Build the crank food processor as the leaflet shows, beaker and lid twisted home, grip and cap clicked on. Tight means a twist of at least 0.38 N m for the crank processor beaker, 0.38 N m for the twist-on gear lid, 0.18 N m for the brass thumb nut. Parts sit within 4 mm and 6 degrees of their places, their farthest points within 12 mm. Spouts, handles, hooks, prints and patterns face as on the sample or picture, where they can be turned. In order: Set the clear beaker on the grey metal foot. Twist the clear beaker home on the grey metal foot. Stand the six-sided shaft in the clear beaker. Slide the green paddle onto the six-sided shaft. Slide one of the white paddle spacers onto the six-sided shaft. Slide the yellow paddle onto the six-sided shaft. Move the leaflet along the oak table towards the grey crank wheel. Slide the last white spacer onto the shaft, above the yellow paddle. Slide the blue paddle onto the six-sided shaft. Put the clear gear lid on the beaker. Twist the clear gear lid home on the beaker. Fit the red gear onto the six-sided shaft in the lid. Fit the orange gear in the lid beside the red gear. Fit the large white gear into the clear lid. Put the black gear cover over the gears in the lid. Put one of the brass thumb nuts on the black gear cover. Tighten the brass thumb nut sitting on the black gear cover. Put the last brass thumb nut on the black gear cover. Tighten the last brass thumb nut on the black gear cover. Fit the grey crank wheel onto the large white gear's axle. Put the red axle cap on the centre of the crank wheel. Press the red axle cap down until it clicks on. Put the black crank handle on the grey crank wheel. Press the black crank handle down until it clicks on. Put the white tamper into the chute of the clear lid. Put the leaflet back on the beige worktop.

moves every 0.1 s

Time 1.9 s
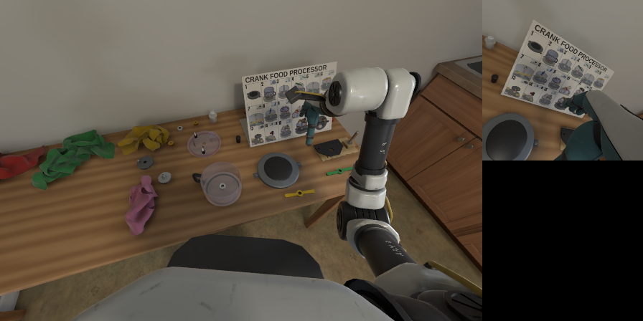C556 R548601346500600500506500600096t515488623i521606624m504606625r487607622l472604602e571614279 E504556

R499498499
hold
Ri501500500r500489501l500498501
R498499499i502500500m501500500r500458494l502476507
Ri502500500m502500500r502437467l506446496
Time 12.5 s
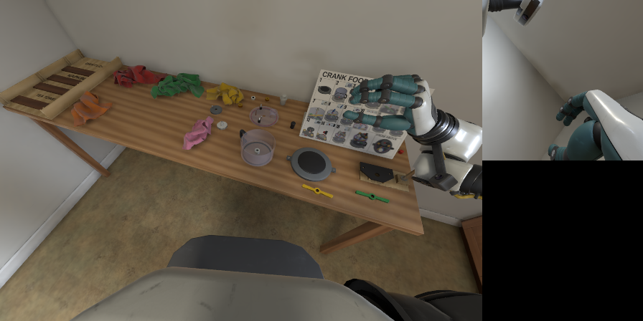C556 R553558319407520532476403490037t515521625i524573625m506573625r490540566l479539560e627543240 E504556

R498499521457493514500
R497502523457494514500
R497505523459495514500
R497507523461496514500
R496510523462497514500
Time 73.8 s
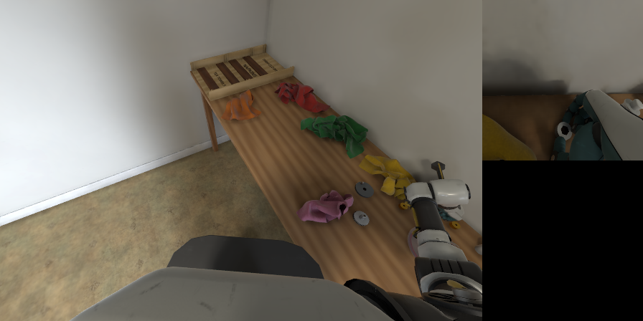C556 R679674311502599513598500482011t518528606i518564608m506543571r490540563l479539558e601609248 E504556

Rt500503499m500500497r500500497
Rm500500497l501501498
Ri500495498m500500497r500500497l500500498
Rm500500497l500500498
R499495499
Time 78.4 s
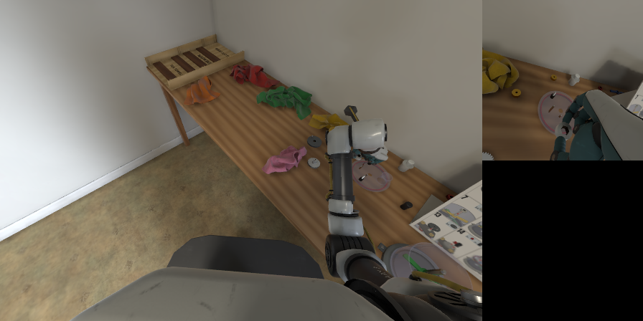C556 R603637344496599512597501523011t517528607i518564608m506544564r490543557l478541552e564625262 E504556

B441485455
B441485455
B445486458
B448486461
R498499501 B452487464
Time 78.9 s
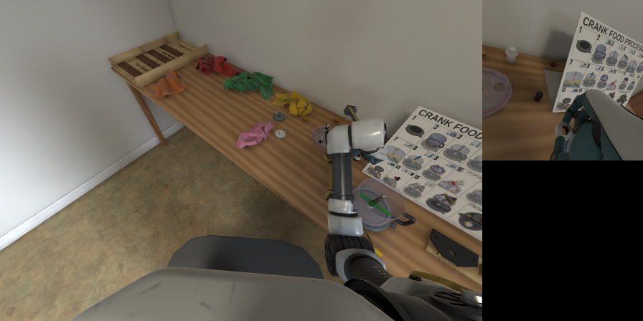C556 R603636345496599513597501523011t517528607i518564608m506544564r490543557l478541552e565625260 E504556

B458489468
B465491473
B472493478
B479494483
B487496490
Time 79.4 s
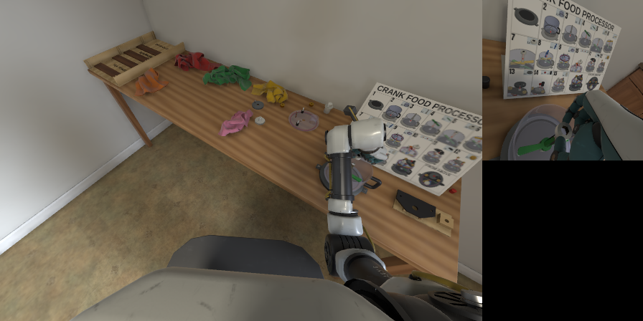C556 R603636345497599513597500523011t517528607i518564608m506544564r490543557l478541552e564626264 E504556

hold
hold
hold
hold
hold
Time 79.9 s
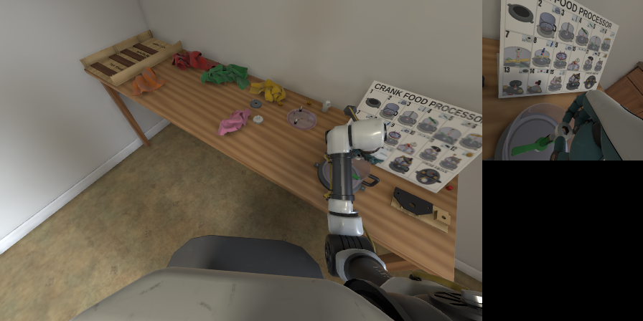C556 R604637344497599512597501523011t517528607i518564608m506544564r490543557l478541552e564625262 E504556

hold
hold
hold
hold
hold
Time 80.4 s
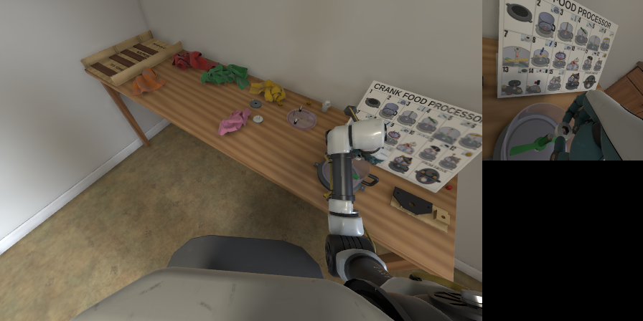C556 R604637344497599513597500523011t517528607i518564608m506544564r490543557l478541552e564625263 E504556

R499499500500494500500
R499499499500488500500
R499499499500483500500
R499499499500482500500
R499499499500481500500
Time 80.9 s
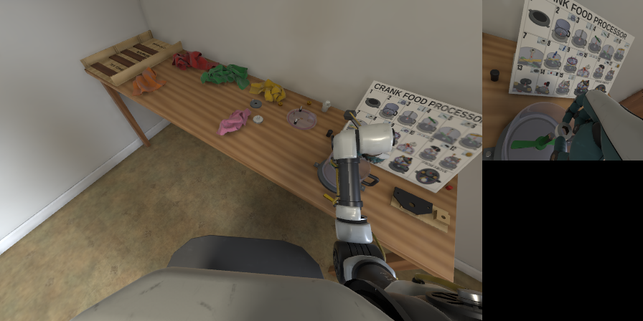C556 R604637344494599512592501540011t517528607i518564608m506544564r490543557l478541552e569626258 E504556

R499498500500481500500
R499499500501481500500
R499499500501481500500
R499499500500481500500
R498499500500481500500
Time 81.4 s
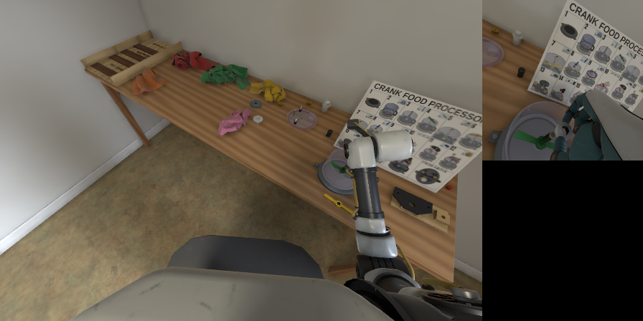C556 R603637344491599509571500570011t517528607i518564608m506544564r490543557l478541552e580624251 E504556

R498499500500481501500
R499499500500481501500
R499499500500481500500
R499499500500481500500
R499499500500481500500
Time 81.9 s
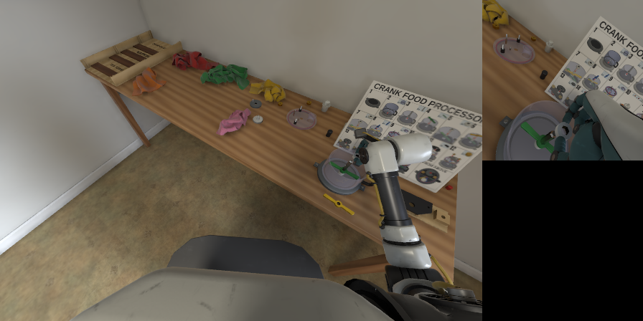C556 R603638344488599505543501590011t517528607i518564608m506544564r490543557l478541552e592618245 E504556

R499499501501481500500
R499499501501482500500
R499499500500481500500
R499499500500481501500
R499499501500481501500
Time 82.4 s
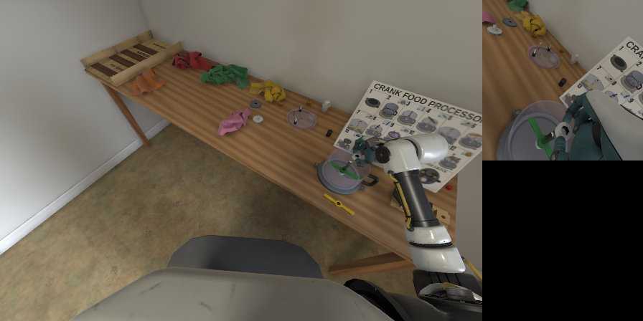C556 R603638345487599501510501599011t517528607i518564608m506544564r490543557l478541552e601611243 E504556

R498499501500482500500
R498499501500482500500
R498499500500481500500
R499499500500481500500
R499499500500481500500
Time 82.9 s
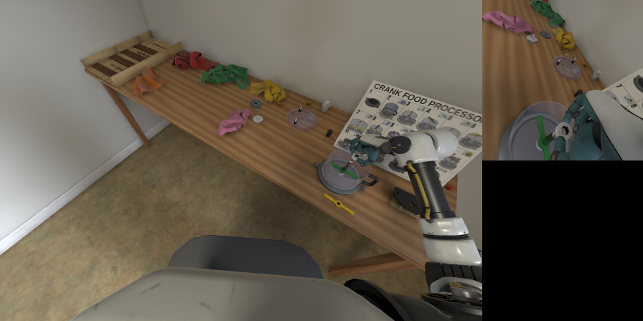C556 R603639345487599496477501597011t517528607i518564608m506544564r490543557l478541552e604607246 E504556

R498499501500481500500
R498499501500481500500
R498499500500481500500
R499499500500481500500
R499500500500482500500
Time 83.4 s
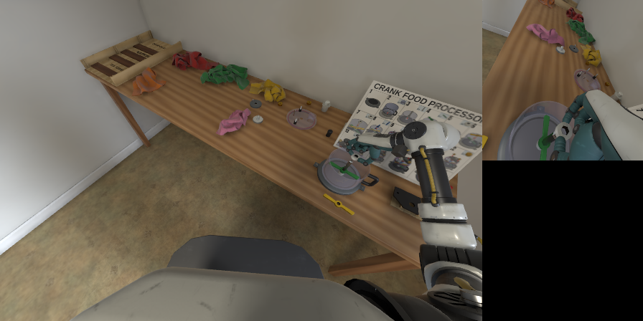C556 R602639345489599492446501584011t517528607i518564608m506544564r490543557l478541552e603605254 E504556

R498503500500485500500
R497506500500489500500
R498504500500494500500
hold
hold
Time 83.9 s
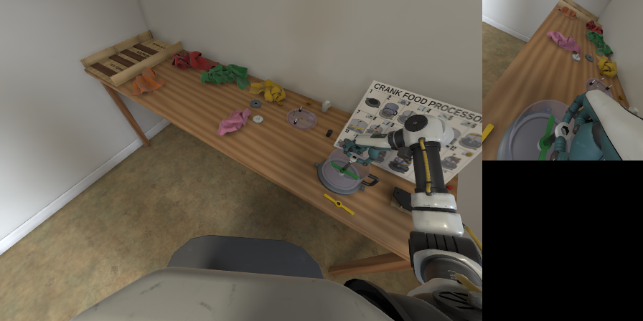C556 R602641345490599490432501574011t517528607i518564608m506544564r490543557l478541552e600606260 E504556

hold
hold
hold
R500498499
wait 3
R499499499
R499501499499499500500
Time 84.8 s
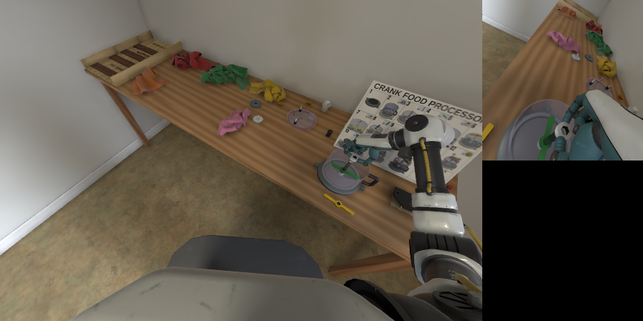C556 R603641345490599490432501574011t517528607i518564608m506544564r490543557l478541552e601606259 E504556

R499503499
R498504499
R499504499
R499504499
R499503499
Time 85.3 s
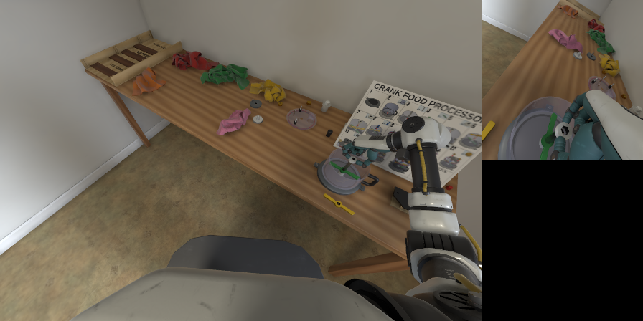C556 R603644345490599489432501573011t517528607i518564608m506544564r490543557l478541552e599606260 E504556

R498503499
R499504499
R499504499
R499503499
hold
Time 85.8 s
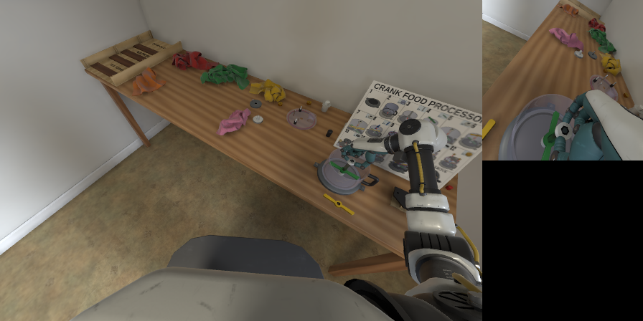C556 R603647345490599489432501573011t517528607i518564608m506544564r490543557l478541552e599607260 E504556

hold
hold
R499504500
R499511500
R498516499
R499516499
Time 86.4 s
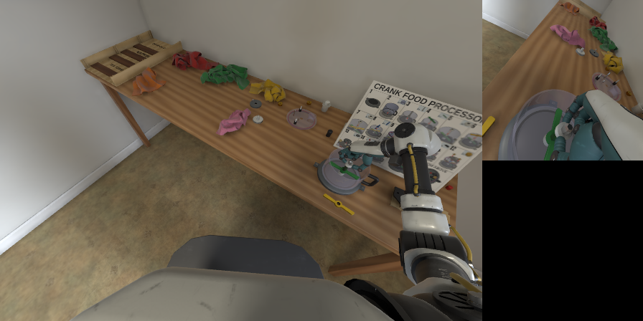C556 R602652345490599489432501573011t517528607i518564608m506544564r490543557l478541552e597608261 E504556

R499516499
R499515499500500500500
R499514499
R499512499
R499507499
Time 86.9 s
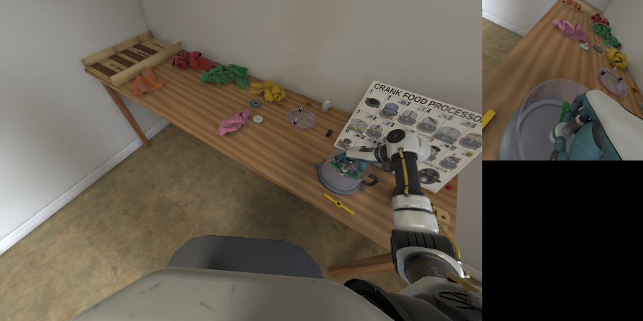C556 R602660345490599489432501573011t517528607i518564608m506544564r490543557l478541552e594610262 E504556

hold
R499499499500500500500
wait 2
R499498499t499501500i500497499
R499497499t500500501i500499500
Rt500498500i500502500
R499495500t500496500i500504500
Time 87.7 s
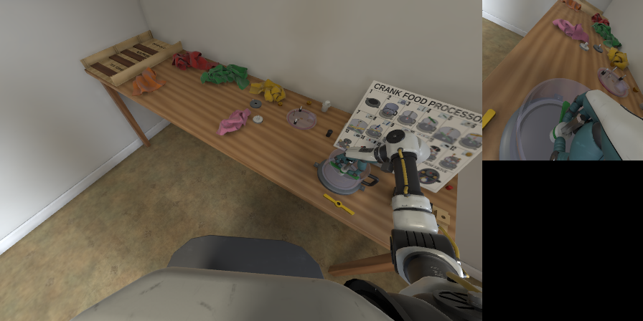C556 R602660345490599489432501573012t517527607i517565608m506544564r490543557l478541552e594610262 E504556

R499485500t499494500i499506499m500500502r500500502l500500502
R499473500t499496500m500499506r500498503l501498503
R499461499m500499507r500499503l501498505
R499456499t500501499m500500506l500500503
R499457500m500500504r500498504l500500503
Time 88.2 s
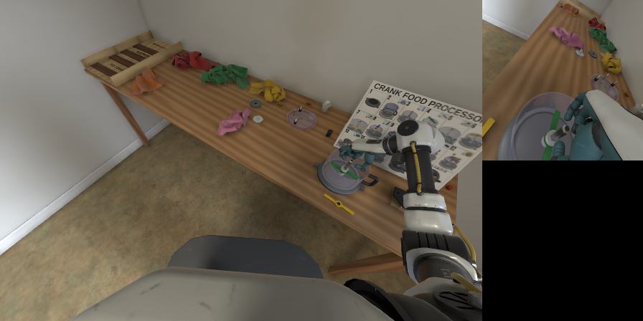C556 R603646345490599489432501573020t516522607i517571607m506543571r490541561l479540556e599607261 E504556

R499465500
R498480500r500498503l500500502
R499491500m500500501r500500502l500500502
hold
Rr500501501
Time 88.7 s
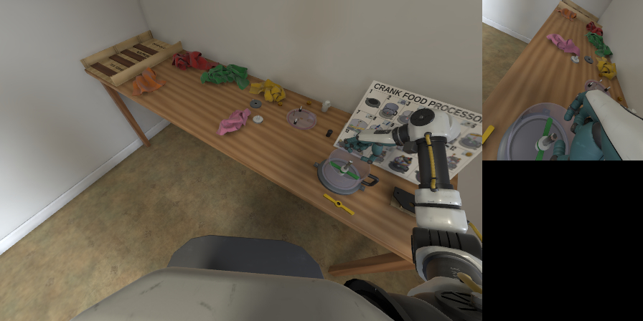C556 R603637345490599489432501573019t516523606i517571607m506543574r490539565l478540559e601604261 E504556

Rr500501501
hold
R498499497500503500500t500498500i500501500
R497500493500509500500
R496501489500515500500i500501500
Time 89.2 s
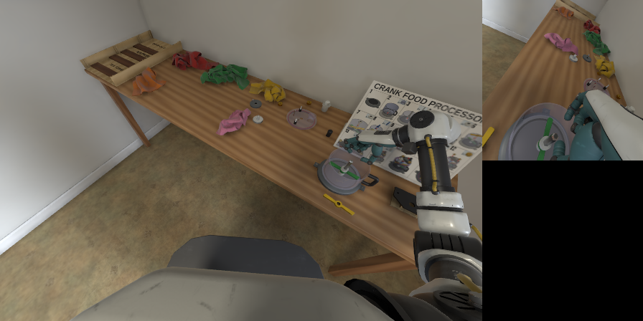C556 R602637344489599489436501577021t516522606i517572607m506543574r490540566l478540559e602604258 E504556

R496502486500518500500
R495502486501519500500
R495502486501520500500
R495502487500520500500
R495502487500520500500
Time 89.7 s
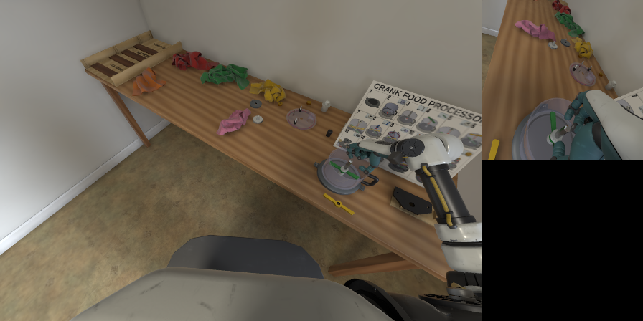C556 R600639338486599494465501594021t516522606i517572607m506543574r490540566l478540559e609602240 E504556

R495502487500520500500
R495502487500519500500
R494502487500520500500
R494503487500520500500
R495503487500520500500
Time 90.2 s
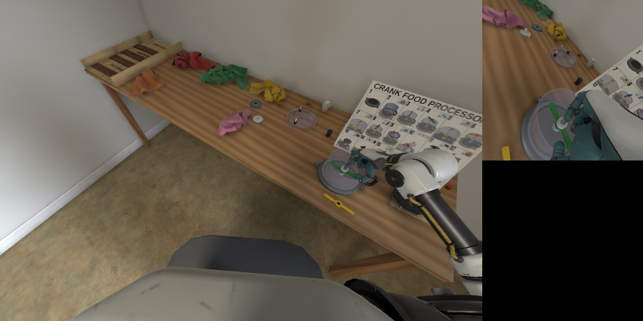C556 R598641332485599499500501600021t516522606i517572607m506543574r490540566l478540559e613598227 E504556

R495503487500520500500
R495502488500520500500
R494502488500520499500
R494503488500520499500
R495503487500520500500
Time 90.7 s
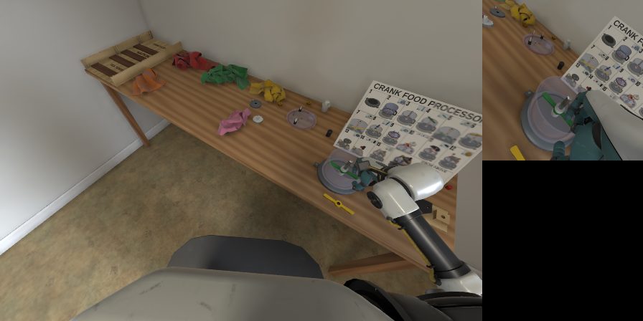C556 R596643325487599505535500594021t516522606i517572607m506543574r490540566l478540559e607604220 E504556

R495503487500520500500
R495503488499519500500
R495504489499519500500
R495504490499520499500
R495505491500520499500
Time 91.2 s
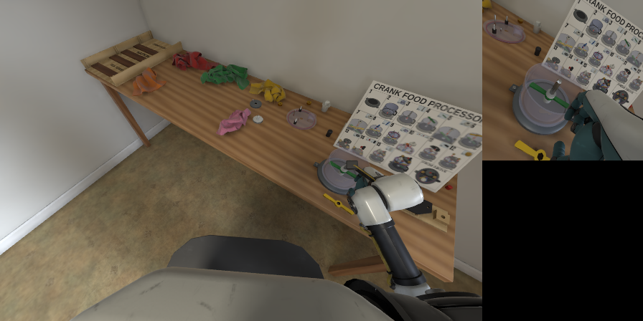C556 R595645319488599509562501578021t516522606i517572607m506543574r490540566l478540559e590619218 E504556

R495506492500520499500
R496514492499517499500
R495526491499511500500
R496536491500506500500
R498539495
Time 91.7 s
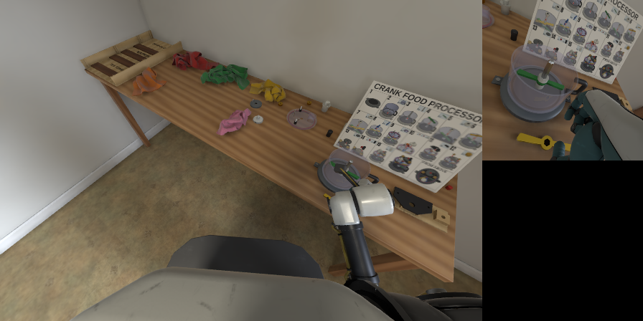C556 R594653314492599511582500558021t516522606i517572607m506543574r490540566l478540559e570628216 E504556

R499530499
R499515501
hold
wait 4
R499499501
R499499502
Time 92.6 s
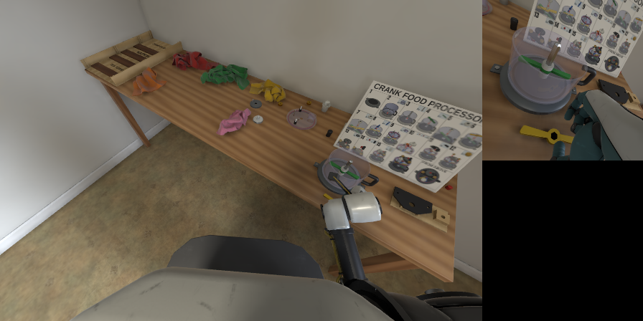C556 R593664314492599512582500557021t516522606i517572607m506543574r490540566l478540559e567629215 E504556

hold
hold
hold
R499510500499500500500
R500522500
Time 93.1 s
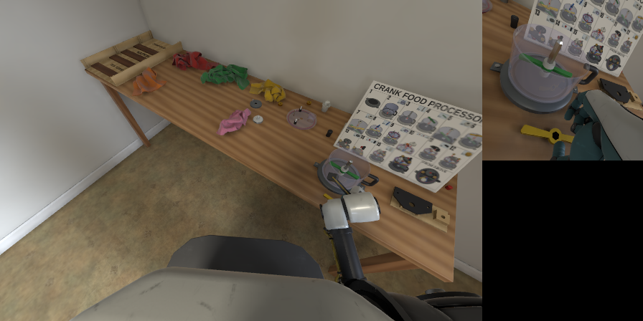C556 R593667314492599511583501557021t516522606i517572607m506543574r490540566l478540559e566629215 E504556

R500526501
R499521501
R499512501
hold
R499499500
R499499500
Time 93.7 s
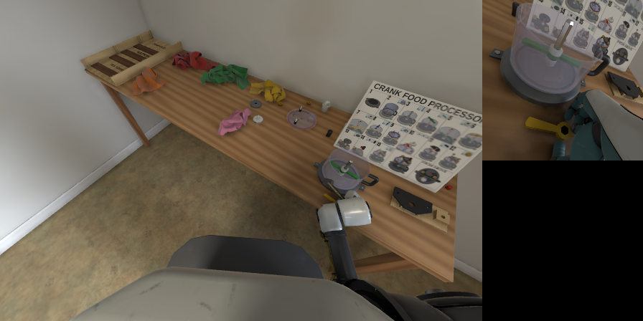C556 R593674314492599511582501557021t516522606i517572607m506543574r490540566l478540559e564630215 E504556

hold
Rt501505500i501495500
hold
hold
Ri500496500
Rt500501500i500496500
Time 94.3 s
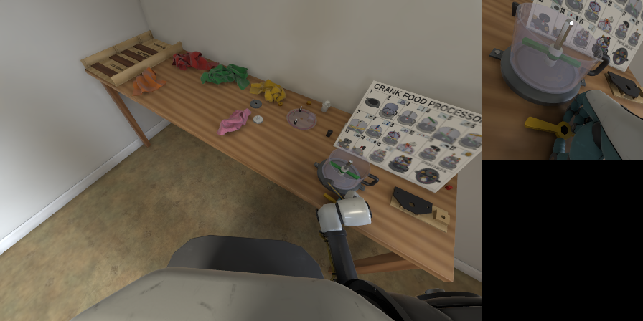C556 R594674314492599511582501557014t517526606i518567607m506543574r490540566l478540559e564630215 E504556

Rt500502500i500496500
Rt500503500i500498500
Rt500501500
Rt500502499i501497499m500500497r500500497l501500498
hold
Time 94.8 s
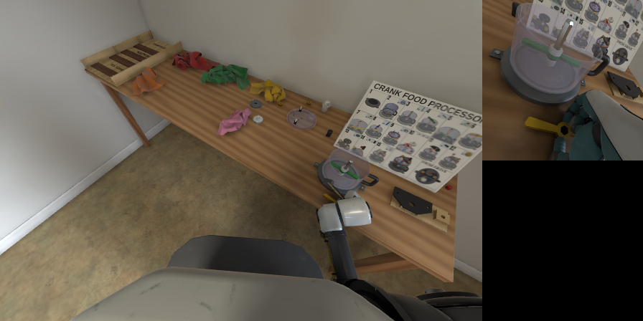C556 R594674314492599511582501557011t517528606i518565608m506543573r490540564l479540558e564630215 E504556

Rt500504499i500495499m500500497r500500497l501500497
Ri500495498m500500497r500500497
Rm500500497l500500498
Rm500500497r500500497l500500498
hold
R499497500m500500497r499501498l500501498
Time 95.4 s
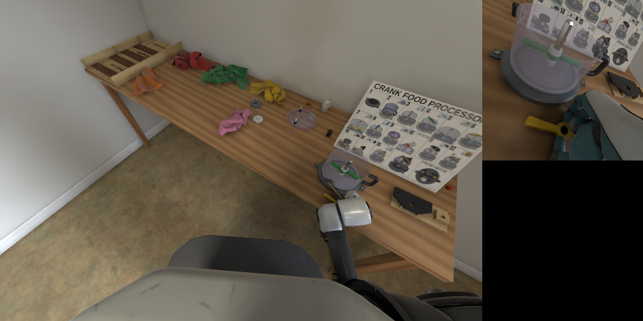C556 R594674314492599511582500557011t517528607i518564608m506543568r491540560l479540555e564630215 E504556

R499483501
R499465501
R499451502m500501498r500501499l500501498
R499447502
R501452507500497500500
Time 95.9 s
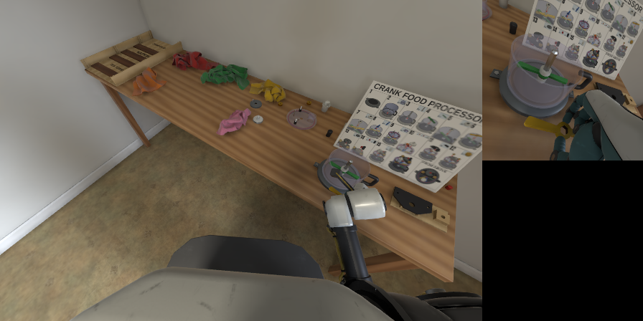C556 R594657314492599511583500556011t517528607i518564608m506544564r490542558l478541552e569629217 E504556

R503462512499492500500
R504475515499487500500
R504485516500483500500
R504490517500481500500
R504491518500480500500
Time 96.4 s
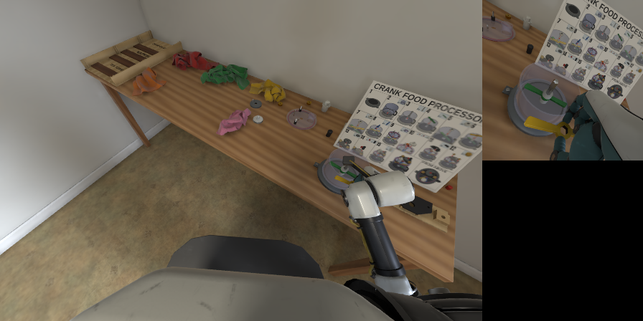C556 R596645321490599508567501574011t517528607i518564608m506544564r490542558l478542552e587622222 E504556

R504492520500481500500
R504494520500481500500
R505494520500481500500
R505494520500481500500
R505494520501481500500
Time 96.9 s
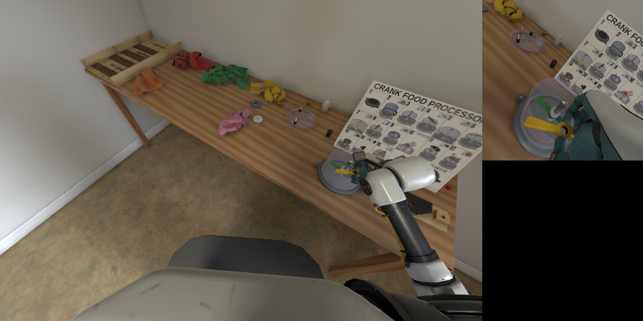C556 R598642331488599504538501593011t517528607i518564608m506544564r490542558l478542552e600612228 E504556

R505495520501481500500
R505495520500481500500
R505495520500481500500
R505496519500481500500
R505496519500481500500
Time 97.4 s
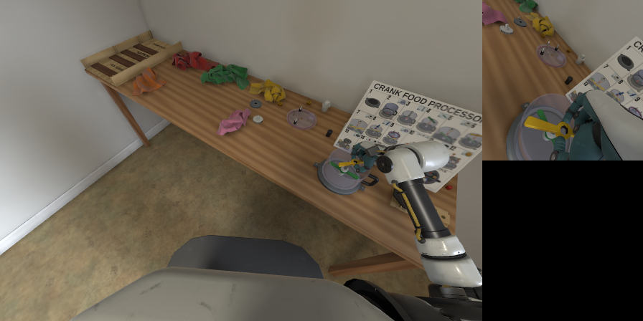C556 R601640341487599499504501600011t517528607i518564608m506544564r490542558l478542552e603609238 E504556

R503500515500485500500
R502505511501489500500
R500505505501494500500
hold
hold
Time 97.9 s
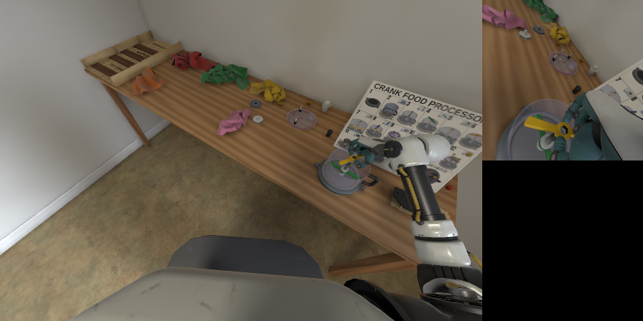C556 R603642345487599498487500599011t517528607i518564608m506544564r490542558l478542552e602610245 E504556

hold
R499498500
hold
R499500500499500501500
R499502499498499502500
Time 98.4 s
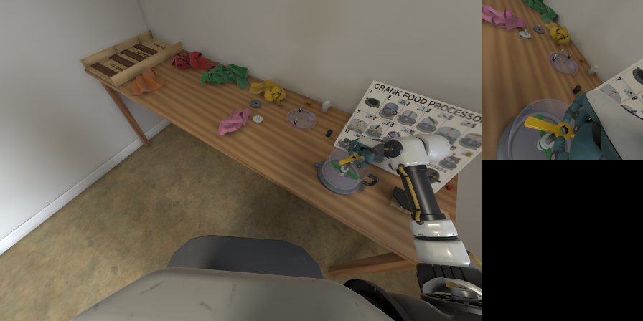C556 R603642346486599497487501599011t517528607i518564608m506544564r490542558l478542552e602610245 E504556

R499503499
R499504499
R498504499
R498504499
R499503500
